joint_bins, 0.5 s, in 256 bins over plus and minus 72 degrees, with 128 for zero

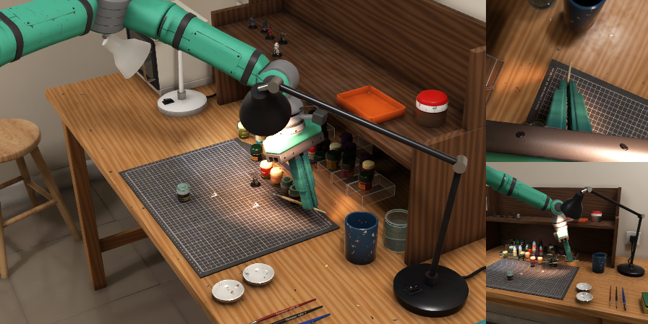R joints 13 90 114 81 78 51 31, 460 -562 812, -13 -26 -96, -87 50 -2, 3. Camera -923 -888 1752, 82 28 -51, 30 -95 -5

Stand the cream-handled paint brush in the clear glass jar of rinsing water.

113 110 108 134 121 110 165 0
